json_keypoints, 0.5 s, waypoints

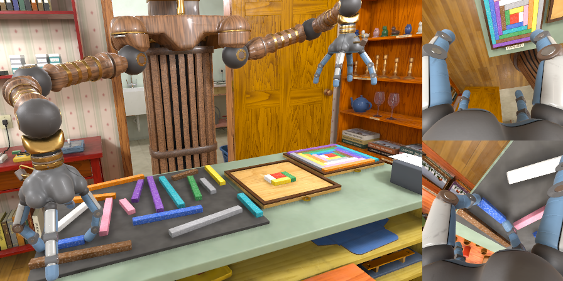R 783 -491 28, 0 0 -100, 1 100 0, 79, tips 0 -49 179, 146 0 158, 0 50 179, -146 0 158. L 465 552 298, 0 0 -100, 57 -82 0, 195, tips 0 110 179, 110 0 179, 0 -110 179, -110 0 179. Camera 1461 -349 418, -91 30 -27, 32 95 -4
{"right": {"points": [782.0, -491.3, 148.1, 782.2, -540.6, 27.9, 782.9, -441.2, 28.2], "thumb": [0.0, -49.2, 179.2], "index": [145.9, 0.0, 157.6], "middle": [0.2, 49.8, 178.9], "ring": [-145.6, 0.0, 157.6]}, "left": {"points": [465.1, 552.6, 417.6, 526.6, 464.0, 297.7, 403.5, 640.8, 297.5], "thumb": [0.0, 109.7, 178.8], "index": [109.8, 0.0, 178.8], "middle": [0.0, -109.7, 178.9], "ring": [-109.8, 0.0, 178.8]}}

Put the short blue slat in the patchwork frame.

{"right": {"points": [781.8, -490.8, 154.1, 782.1, -532.1, 34.0, 782.6, -448.8, 34.2], "thumb": [0.0, -45.5, 177.3], "index": [135.1, 0.0, 166.8], "middle": [0.2, 42.2, 177.5], "ring": [-132.8, 0.0, 167.6]}, "left": {"points": [465.0, 552.7, 417.6, 526.4, 464.0, 297.8, 403.4, 640.9, 297.5]}}
